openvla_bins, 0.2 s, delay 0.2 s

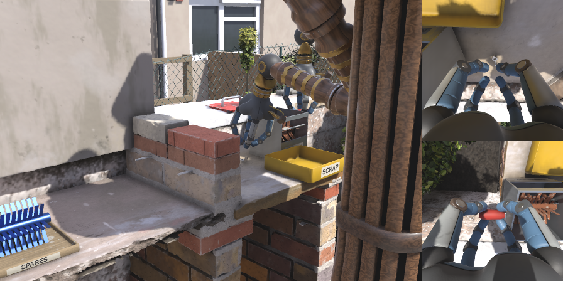R 353 -120 1750, 1 97 25, -100 0 2, 38, tips 0 -30 179, 27 -1 180, -1 27 179, -28 0 180. L 127 -1 1584, -22 84 49, -6 49 -87, 29, tips 0 25 179, 24 0 178, 0 -24 179, -24 0 179. Base. Camera 488, -1 -97 -25

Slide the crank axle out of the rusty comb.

130 128 130 128 128 128 21 128 133 125 121 128 124 128 120 124 135 128 124 133 94 126 128 128 128 63 128 128 128 128 128 128 128 128 128 128 128 128 128 128 128
